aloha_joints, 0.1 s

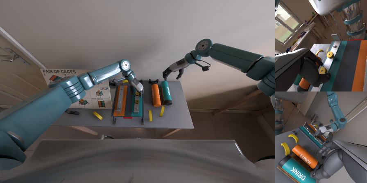R joints 79 44 -89 72 119 -64 -74, 507 -221 993, 0 0 -100, -1 100 0, 64, tips 15 7 124, 24 86 125, 7 86 125. L joints 62 10 -76 58 97 -73 -84, 440 4 898, -1 1 -100, 52 85 0, 23, tips 23 -21 121, 14 -73 129, 6 -45 72. Torso joints 405. Base. Head 0 57. Camera 108 0 1448, 54 0 -84, 0 -100 0
[1.090, 0.171, -1.330, 1.005, 1.698, -1.281, -1.459, 0.24, 0.023, -0.021, 0.121, 0.014, -0.073, 0.129, 0.006, -0.045, 0.072, 1.384, 0.774, -1.553, 1.265, 2.073, -1.117, -1.286, 0.66, 0.015, 0.007, 0.124, 0.024, 0.086, 0.125, 0.007, 0.086, 0.125, 0.405, 0.000, 0.000, 0.000, 0.002, 1.000]

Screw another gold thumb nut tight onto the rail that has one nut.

[1.091, 0.170, -1.331, 1.006, 1.698, -1.281, -1.457, 0.29, 0.017, -0.019, 0.122, 0.012, -0.076, 0.128, 0.006, -0.045, 0.072, 1.384, 0.774, -1.554, 1.267, 2.073, -1.116, -1.285, 0.66, 0.015, 0.007, 0.124, 0.024, 0.086, 0.125, 0.007, 0.086, 0.125, 0.405, 0.000, 0.000, 0.000, 0.001, 0.999]
